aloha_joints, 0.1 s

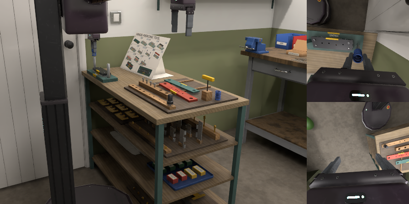R joints 10 126 0 128 -75 34 129, 338 -370 1237, 0 0 -100, 0 100 0, 110. L joints 68 87 -107 38 -62 29 59, 211 781 983, 0 0 -100, -18 98 0, 30. Torso joints 882. Base. Camera -157 -1420 1361, 33 89 -33, 94 -34 1
[1.187, 1.519, -1.876, 0.660, -1.089, 0.513, 1.023, 0.27, 0.170, 2.194, 0.001, 2.231, -1.303, 0.594, 2.259, 1.00, 0.882, 0.000, 0.000, 0.000]

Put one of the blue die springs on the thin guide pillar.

[1.139, 1.506, -1.890, 0.664, -1.028, 0.547, 1.069, 0.00, 0.170, 2.194, 0.000, 2.232, -1.303, 0.594, 2.259, 1.00, 0.882, 0.000, 0.000, 0.000]
